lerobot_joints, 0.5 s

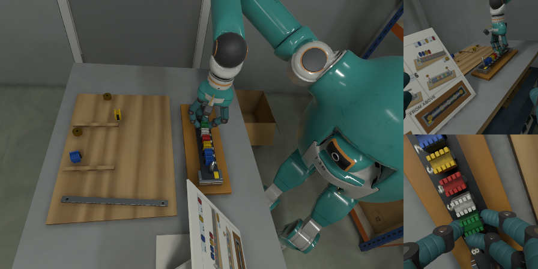R joints 76 116 -42 138 -74 79 -72, 344 -338 910, 6 -3 -100, 53 -85 5, 7, tips 0 -15 145, 12 18 147, -12 1 141. L joints 47 50 22 123 -63 77 -132, 419 160 1069, 15 -97 -20, -96 -9 -28, 126, tips 0 75 145, 12 -74 147, -12 -74 147. Torso joints 379. Base. Camera 731 -62 1439, -51 -37 -78, -72 68 15
{"right_j1.pos": 75.6, "right_j2.pos": 115.7, "right_j3.pos": -41.8, "right_j4.pos": 138.5, "right_j5.pos": -73.7, "right_j6.pos": 78.7, "right_j7.pos": -72.1, "right_grip.pos": 6, "right_thumb_x.pos": 0.0, "right_thumb_y.pos": -14.6, "right_thumb_z.pos": 144.7, "right_index_x.pos": 11.5, "right_index_y.pos": 18.4, "right_index_z.pos": 146.6, "right_middle_x.pos": -11.5, "right_middle_y.pos": 1.4, "right_middle_z.pos": 141.4, "left_j1.pos": 47.0, "left_j2.pos": 50.0, "left_j3.pos": 22.5, "left_j4.pos": 123.5, "left_j5.pos": -63.4, "left_j6.pos": 77.2, "left_j7.pos": -132.2, "left_grip.pos": 100, "left_thumb_x.pos": 0.0, "left_thumb_y.pos": 75.1, "left_thumb_z.pos": 145.4, "left_index_x.pos": 11.5, "left_index_y.pos": -74.1, "left_index_z.pos": 146.5, "left_middle_x.pos": -11.5, "left_middle_y.pos": -74.1, "left_middle_z.pos": 146.5, "t1.pos": 379.3, "forward.pos": 0.0, "left.pos": 0.0, "turn_left.pos": 0.0}

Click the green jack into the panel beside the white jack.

{"right_j1.pos": 73.7, "right_j2.pos": 114.9, "right_j3.pos": -43.4, "right_j4.pos": 138.6, "right_j5.pos": -76.3, "right_j6.pos": 76.8, "right_j7.pos": -71.9, "right_grip.pos": 0, "right_thumb_x.pos": 0.0, "right_thumb_y.pos": 1.0, "right_thumb_z.pos": 137.3, "right_index_x.pos": 11.5, "right_index_y.pos": 0.8, "right_index_z.pos": 140.5, "right_middle_x.pos": -11.5, "right_middle_y.pos": 1.9, "right_middle_z.pos": 140.9, "left_j1.pos": 47.4, "left_j2.pos": 50.1, "left_j3.pos": 22.1, "left_j4.pos": 123.3, "left_j5.pos": -63.6, "left_j6.pos": 77.1, "left_j7.pos": -132.1, "left_grip.pos": 100, "left_thumb_x.pos": 0.0, "left_thumb_y.pos": 75.2, "left_thumb_z.pos": 145.4, "left_index_x.pos": 11.5, "left_index_y.pos": -74.1, "left_index_z.pos": 146.5, "left_middle_x.pos": -11.5, "left_middle_y.pos": -74.1, "left_middle_z.pos": 146.5, "t1.pos": 378.7, "forward.pos": 0.2, "left.pos": 0.0, "turn_left.pos": 0.0}
